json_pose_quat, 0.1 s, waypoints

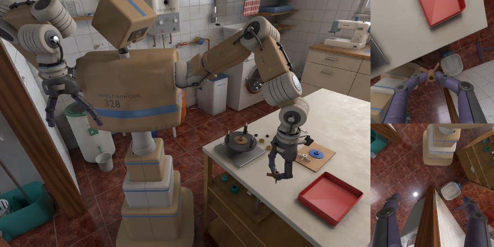R 337 -84 384, 0 0 -100, 0 100 0, 126, tips 0 -74 146, 0 74 147. L 366 540 181, 0 0 -100, 97 23 0, 9, tips 0 12 144, 0 -14 146. Base. Camera 844 274 702, -84 -5 -55, -2 100 -5
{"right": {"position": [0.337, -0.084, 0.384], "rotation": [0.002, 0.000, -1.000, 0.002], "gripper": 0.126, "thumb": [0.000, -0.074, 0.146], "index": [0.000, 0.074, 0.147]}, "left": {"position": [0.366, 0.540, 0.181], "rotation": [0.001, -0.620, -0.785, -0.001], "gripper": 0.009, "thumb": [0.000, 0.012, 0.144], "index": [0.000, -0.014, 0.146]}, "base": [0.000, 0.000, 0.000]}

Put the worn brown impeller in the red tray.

{"right": {"rotation": [0.001, 0.000, -1.000, 0.001]}, "left": {"position": [0.366, 0.541, 0.181], "rotation": [-0.003, -0.617, -0.787, -0.002], "gripper": 0.000, "thumb": [0.000, -0.027, 0.116], "index": [0.000, 0.041, 0.089]}, "base": [0.075, 0.013, 0.121]}
